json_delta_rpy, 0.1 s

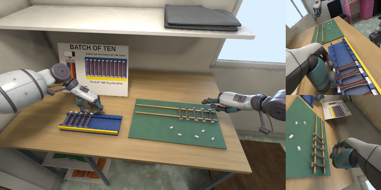R 639 -388 91, 41 -10 -91, 58 80 17, 0, tips 45 96 117, 41 136 149, 8 49 80. L 656 274 27, -19 1 -98, 0 100 1, 7, tips 24 -39 133, 26 -77 135, 9 -55 91. Base. Head 0 46. Camera 203 0 631, 70 0 -72, 0 -100 0

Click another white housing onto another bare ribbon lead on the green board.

{"left": {"position": {"x": 0.0, "y": 0.0, "z": 2.0}, "grip": 0.05}}
